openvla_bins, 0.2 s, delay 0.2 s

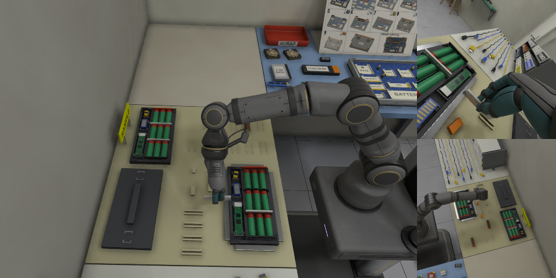R 23 148 781, -4 66 75, -1 75 -66, 0, tips 13 34 105, 20 46 106, 6 46 105. Base. Camera 1558, 4 -64 -76

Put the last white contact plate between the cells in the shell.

154 124 138 125 128 126 2 128 128 128 128 128 128 128 128 128 128 128 128
